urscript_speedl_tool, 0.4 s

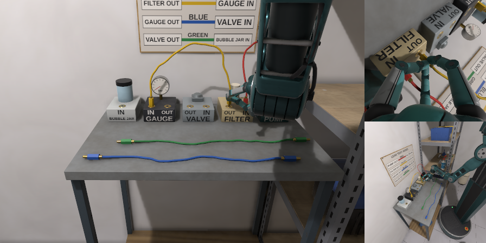R 173 302 779, -55 52 66, -41 -85 33, 2, tips 0 1 145, 11 6 152, -12 7 152. Base. Camera 384, 0 45 90, 100 0 0

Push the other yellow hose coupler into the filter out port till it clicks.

speedl(in_tool([0.002, -0.008, 0.005, 0.00, 0.00, 0.00]), a=5)
rq_move(255)
set_thumb([0.000, -0.028, 0.011])
set_index([0.032, 0.018, 0.022])
set_middle([-0.029, 0.016, 0.019])
set_base([0.000, 0.000, 0.000])
